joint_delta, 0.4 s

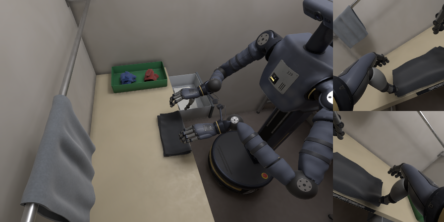R joints 28 23 -45 116 -14 -75 52, 580 -96 906, 50 -2 -87, 87 0 50, 82, tips 15 -2 124, 21 95 126, 4 96 125, -13 96 121, -27 95 107. L joints 51 41 -72 118 -3 -70 81, 580 106 906, 49 -10 -86, -87 -1 -49, 82, tips 15 2 124, 21 -95 125, 4 -95 125, -13 -96 122, -28 -97 106. Torso joints 665. Base. Camera 779 529 1636, -13 -63 -76, -98 20 0

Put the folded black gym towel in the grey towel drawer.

R395523468506299610609499t500500500i500500500m500500500r500500500l500502499 L398507468504254523593499t500500500i500500500m500500500r500501499l500500500 B500500500
